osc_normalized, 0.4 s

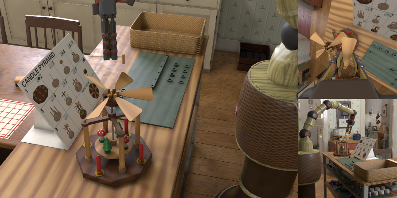R 668 280 347, -13 35 -93, 40 -84 -37, 31. Base. Camera 308 1301 907, 17 -80 -57, -97 -22 2

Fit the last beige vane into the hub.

[0.068, 0.657, 0.086, 0.000, -0.005, 0.133, 1.00, 0.000, 0.000, 0.000]
